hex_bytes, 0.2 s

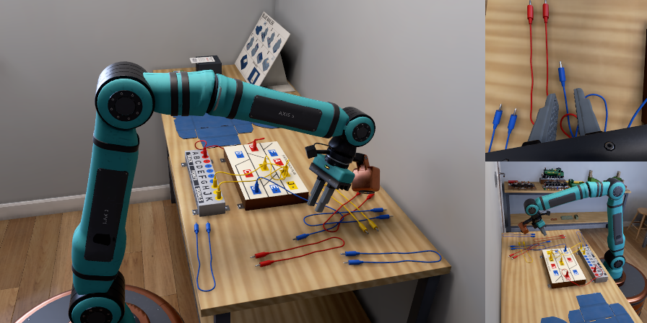R 197 713 991, -36 91 -21, -50 0 86, 22. Camera 1604, 0 51 86, 100 -1 0

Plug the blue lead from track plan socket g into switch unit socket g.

7F67F682B800800800CCC
